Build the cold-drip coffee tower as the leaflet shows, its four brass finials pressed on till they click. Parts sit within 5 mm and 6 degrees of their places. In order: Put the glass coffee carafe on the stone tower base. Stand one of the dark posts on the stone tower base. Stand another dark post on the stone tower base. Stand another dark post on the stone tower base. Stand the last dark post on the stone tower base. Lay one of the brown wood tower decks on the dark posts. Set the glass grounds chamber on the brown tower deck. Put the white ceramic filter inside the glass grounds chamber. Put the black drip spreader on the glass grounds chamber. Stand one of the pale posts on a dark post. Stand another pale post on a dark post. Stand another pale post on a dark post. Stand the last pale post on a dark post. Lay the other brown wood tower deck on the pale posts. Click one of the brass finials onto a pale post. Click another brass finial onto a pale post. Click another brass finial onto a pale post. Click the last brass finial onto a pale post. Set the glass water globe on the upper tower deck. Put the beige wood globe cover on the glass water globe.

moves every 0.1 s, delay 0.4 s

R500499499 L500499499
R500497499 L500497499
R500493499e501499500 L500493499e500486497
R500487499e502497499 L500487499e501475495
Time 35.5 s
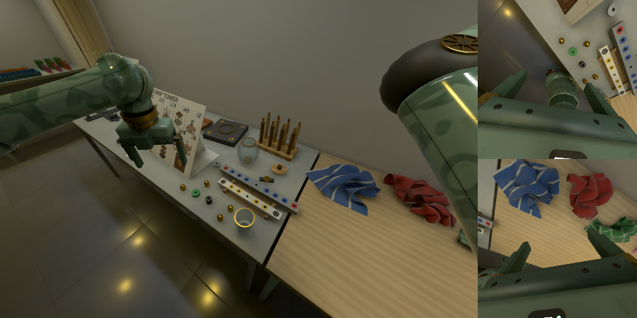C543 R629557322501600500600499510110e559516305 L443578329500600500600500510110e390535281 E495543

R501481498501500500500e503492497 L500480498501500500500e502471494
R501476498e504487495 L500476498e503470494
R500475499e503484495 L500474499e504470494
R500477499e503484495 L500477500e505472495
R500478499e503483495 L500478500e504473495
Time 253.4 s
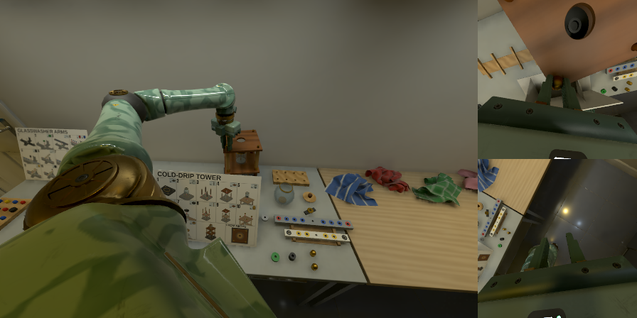C540 R620553199529593524563500422034e590536124 L483602387500600500584500446019e425541344 E551540

L500501499
hold
L500499500500500500510
L499499500500500500509
hold
hold
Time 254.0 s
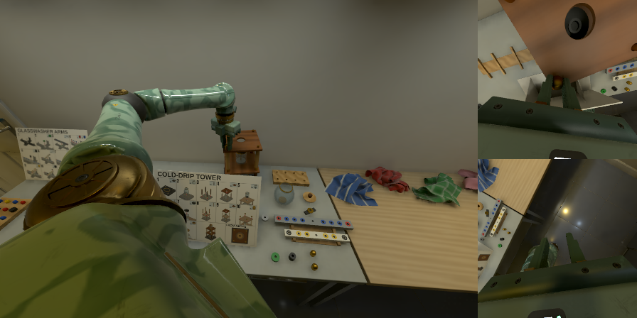C540 R620552200529593524563500422034e591536124 L483602387500600500584500446019e425541345 E551540

L500499500
L500493500
L500486500
L500483499e500495501
L499485500e501495501
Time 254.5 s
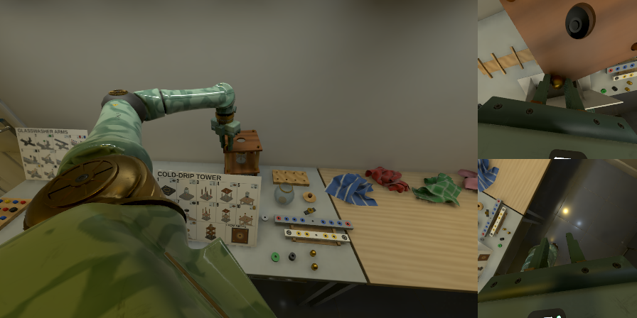C540 R620553200529593524563500422034e591536124 L483601388500600500584500446028e425541345 E551540

L499492500e501497501
L500498500e501499501
hold
L500500500500500500472
hold
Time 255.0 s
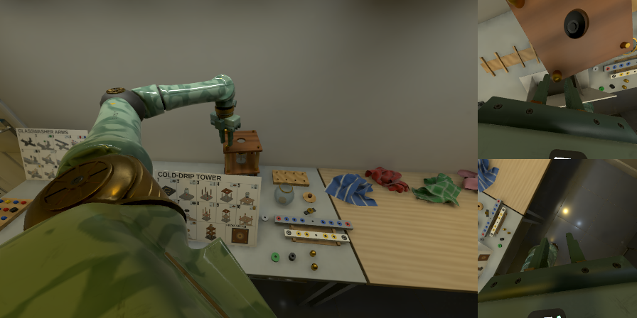C540 R621553200529592524563500422034e590536124 L483595388500600500584500446028e425540345 E551540

hold
hold
hold
L500502499
L500505499
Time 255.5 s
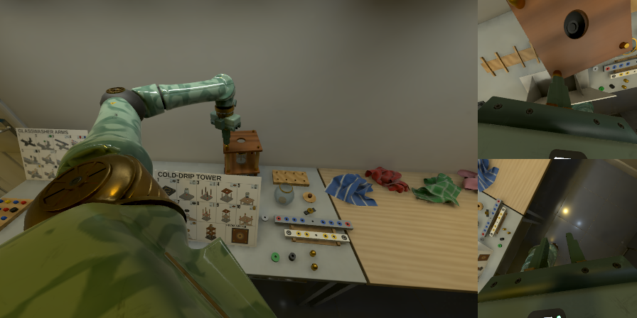C540 R621553200529593524563500422034e590536124 L483595388500600500584500446000e425539345 E551540

L499506500
L499507500
L500509500
L499512500
L499513501499500501500
L498512501
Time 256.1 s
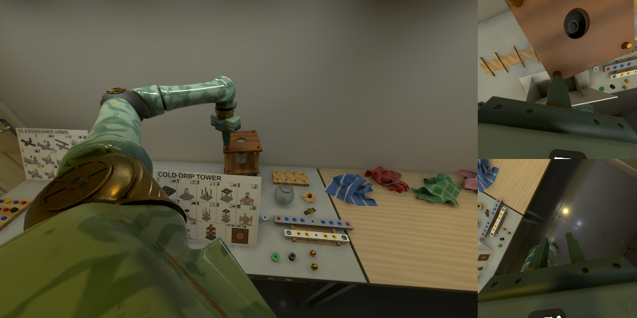C540 R621553200529592524563500422034e590536124 L483597388500600500584500446000e425540345 E551540

L498506501
L499499500
L499496500
L499494500500500500530
hold
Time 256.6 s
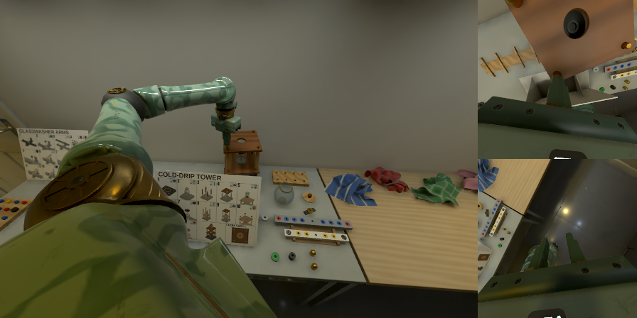C540 R621553200529592524563500422034e590536125 L483597388500600501584501446000e426540346 E551540

hold
hold
L500501500
L500507500
L500513499500500499500
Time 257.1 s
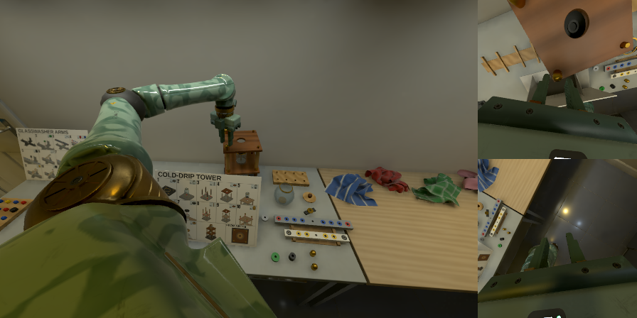C540 R621553200529592524563500422034e590536124 L483595388500600500584500446030e425540345 E551540

L500514500
L500513500
L500508500
hold
hold
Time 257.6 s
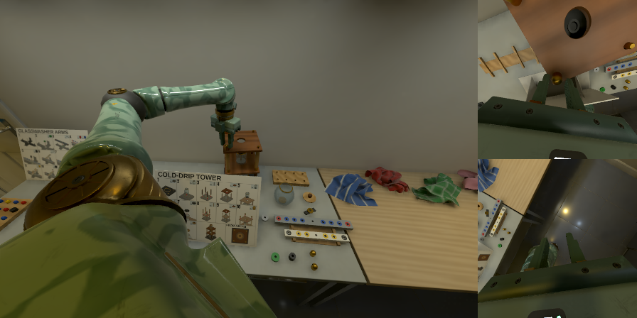C540 R621553200529593524563500422034e590536124 L483599388500600500584500446030e425540345 E551540

L500499499500500500470
hold
L500500500
hold
hold
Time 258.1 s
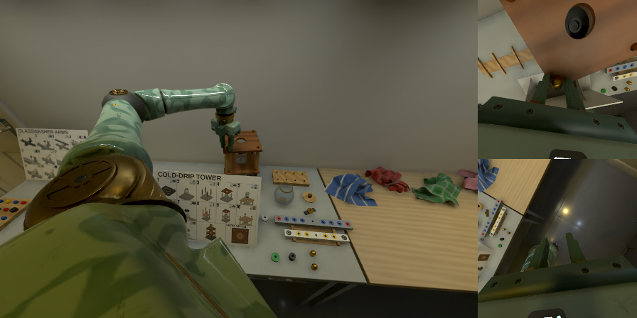C540 R621553200529593524563500422034e590536124 L483602388500600500584500446029e425541345 E551540

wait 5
L501499500
L501497500
L500497500
hold
hold
hold
L500500500
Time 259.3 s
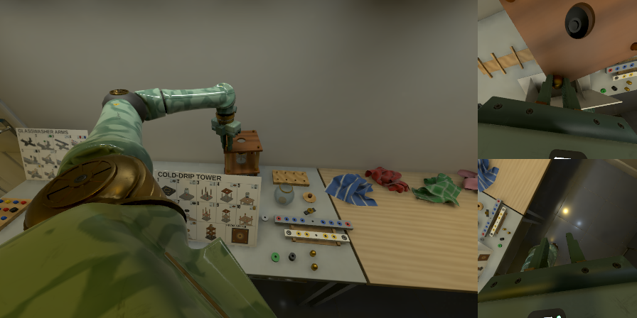C540 R621553200529593524563500422034e590536124 L483601388500600500584500446019e426541345 E551540

L500501500
hold
L500500499500500500517
hold
hold
hold
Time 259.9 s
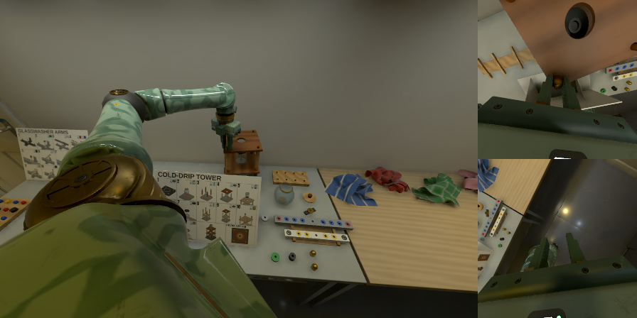C540 R621553200529593524563500422034e590536124 L483602388500600500584500446019e426541345 E551540

L499497500
L499488500
L500478500
L502469497
L504465492501500500500
L508475483501501500500
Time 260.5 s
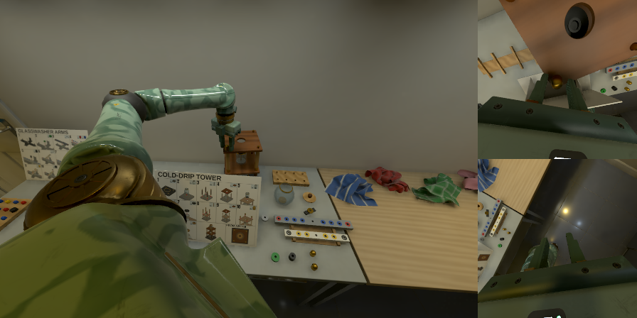C540 R621553200529593524563500422034e590536124 L483601388500600500584500446036e425541345 E551540

L512489475501501499510
L516503466501502498500
L519514459502502498500
L521519455502502498500
L522520455502503498500
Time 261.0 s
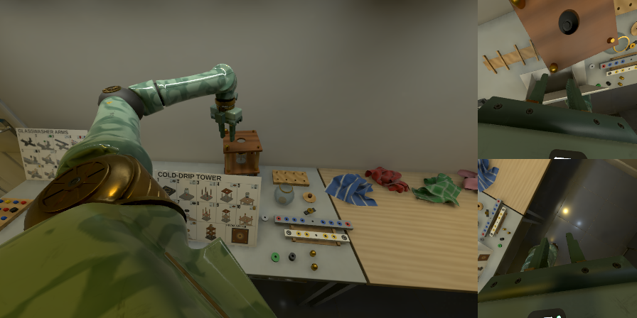C540 R621553200529593524563500422034e590536124 L485587384501600501584500445036e425539344 E551540

L522520455501503498500
Re500501500 L521521455501502498500e511499506
L521521455502502497500e516498508
L522520456502503497500
L524521457502503497500
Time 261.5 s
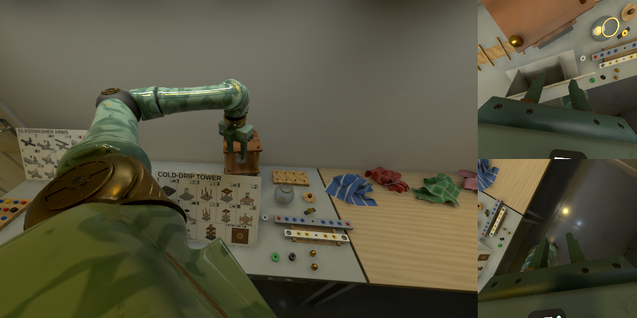C540 R621553200529593524563500422034e590536124 L496593363504600506582500442046e424540344 E551540

L526522458502502497500
L527523460502503497500
L529523462502503497500
L532524465502503497500
L534525467502503497500e560511501
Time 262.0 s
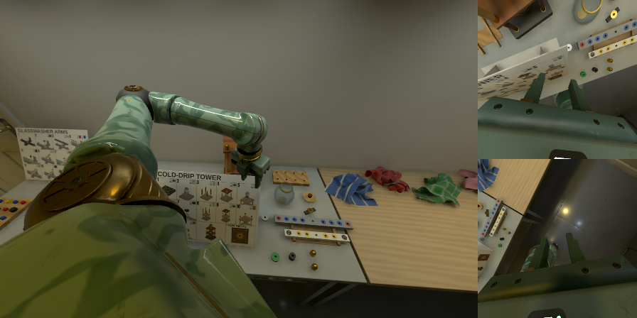C540 R620553200529593524563500422034e591536124 L509604339508599510579500438046e435539349 E551540

L536526470503503497500e559514497
L539527473503503497500
L541528477503503497500
L542528481503504496500
L543528483503504496500
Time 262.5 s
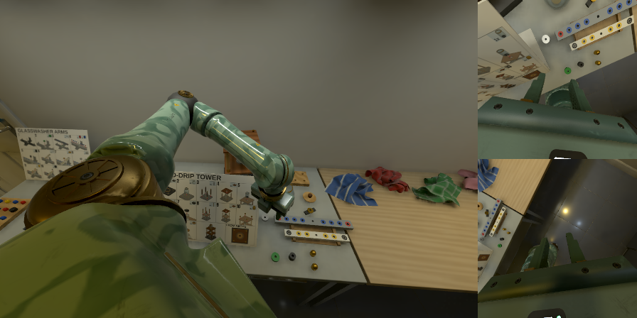C540 R620553200529593524563500422034e591536124 L526618319513598514576499434046e463544353 E551540

L544528484504503496500
L544528485504503496500
L542528485503504497500
L534532488502503497500
L524534493502502497500
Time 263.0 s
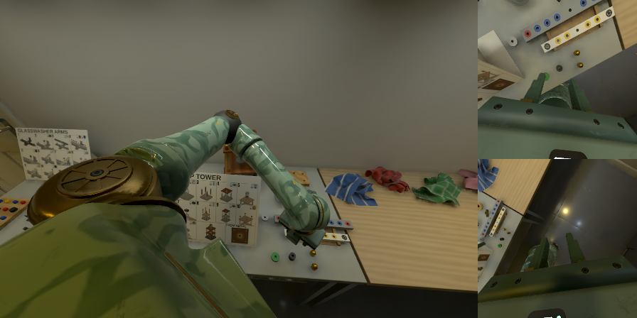C540 R620552200529593524563500422034e591536124 L548633307519596519571499430046e490555346 E551540

L513529497
L504521500e504511491
L500512501
hold
hold
